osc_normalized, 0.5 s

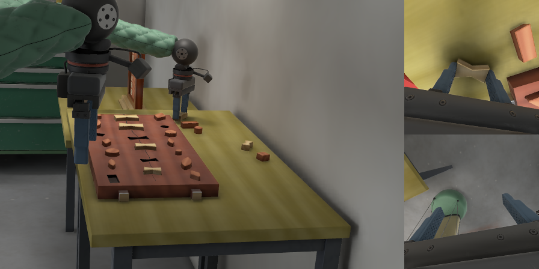R 493 -464 234, 0 0 -100, 0 -100 0, 110. L 679 686 -11, -1 0 -100, -42 -91 0, 54. Base. Camera 605 -1499 568, 7 96 -28, 100 -5 8

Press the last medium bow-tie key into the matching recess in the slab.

[0.000, 0.000, 0.000, 0.000, 0.000, 0.000, -1.00, -0.099, -0.258, 0.329, 0.000, -0.004, -0.181, 0.20, 0.000, 0.000, 0.000]
